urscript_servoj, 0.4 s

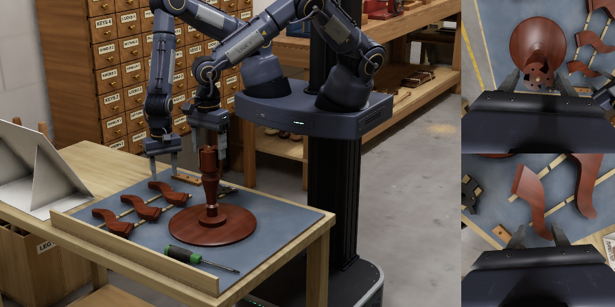R joints 8 57 -4 97 -37 27 -38, 472 -246 82, 0 0 -100, 87 -49 -1, 55. L joints -19 59 5 74 -28 58 39, 543 4 234, 0 0 -100, 0 -100 0, 76. Torso joints 577. Base. Camera 1725 1027 848, -72 -58 -37, -62 79 -3
servoj([0.1430, 1.0008, -0.0773, 1.6954, -0.6481, 0.4684, -0.6579]) # right
rq_move(128) # right
servoj([-0.3375, 1.0286, 0.0863, 1.2963, -0.4802, 1.0067, 0.6866]) # left
rq_move(79) # left
set_torso([0.577])
set_base([0.000, 0.000, 0.0000])

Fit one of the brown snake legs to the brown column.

servoj([-0.3376, 1.0309, 0.0863, 1.2930, -0.4795, 1.0096, 0.6859]) # left
rq_move(165) # left
set_base([0.000, 0.000, 0.0003])
